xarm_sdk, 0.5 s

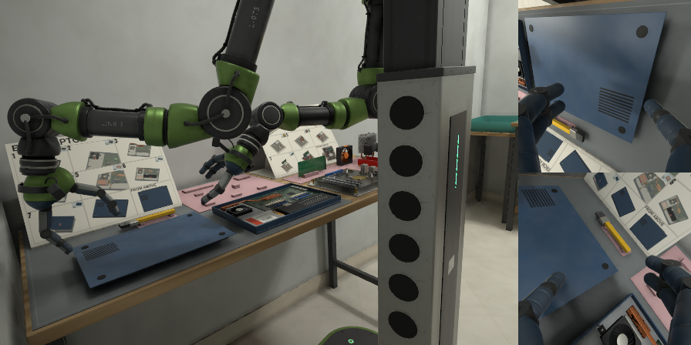R 344 263 115, 70 40 -59, 68 -61 39, 95, tips 0 -57 145, 12 56 146, -12 56 147. L 366 556 98, -9 -47 -88, 15 87 -48, 96, tips 0 57 145, 12 -56 146, -12 -55 146. Base. Camera -351 770 343, 68 -69 -24, -73 -68 -9
right.set_servo_cartesian([343.6, 262.8, 115.3, 146.1, -44.9, 73.4])
right.set_gripper_position(643)
right.move_thumb(0.0, -56.7, 145.5)
right.move_index(11.5, 56.0, 146.4)
right.move_middle(-11.5, 55.5, 146.9)
left.set_servo_cartesian([366.4, 555.8, 98.0, -151.6, -0.3, 170.0])
left.set_gripper_position(646)
left.move_thumb(0.0, 57.3, 145.3)
left.move_index(11.5, -55.7, 146.4)
left.move_middle(-11.5, -55.5, 146.4)
base.move(0.0, 0.0, 0.0)

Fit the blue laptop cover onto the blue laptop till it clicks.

right.set_servo_cartesian([340.5, 276.6, 93.0, 188.2, -33.9, 19.9])
right.set_gripper_position(646)
right.move_thumb(0.0, -57.0, 145.4)
right.move_index(11.5, 55.6, 147.1)
right.move_middle(-11.5, 55.8, 146.9)
left.set_servo_cartesian([366.5, 555.8, 97.9, -151.5, -0.3, 170.0])
left.set_gripper_position(647)
left.move_thumb(0.0, 57.7, 145.3)
left.move_index(11.5, -56.0, 146.3)
left.move_middle(-11.5, -56.2, 146.3)
base.move(0.1, 0.0, 0.0)
